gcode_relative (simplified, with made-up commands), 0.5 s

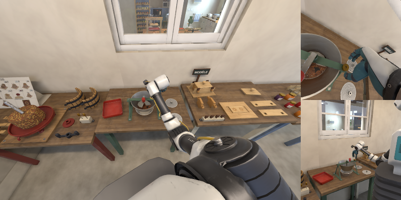R 533 -379 215, 0 0 -100, 79 -61 0, 49, tips 15 15 125, 23 79 126, 6 79 125, -10 40 66, -22 39 60. Base. Head -29 47. Camera 61 -41 760, 60 -33 -73, -48 -87 0

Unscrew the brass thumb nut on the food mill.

G91 G1 X-0.7 Y1.0 Z-25.8 A0.0 B0.0 C0.0 S36.8
M100 (thumb) -0.1 7.3 0.0
M100 (index) 0.0 -5.6 0.0
M100 (middle) 0.0 -5.2 0.0
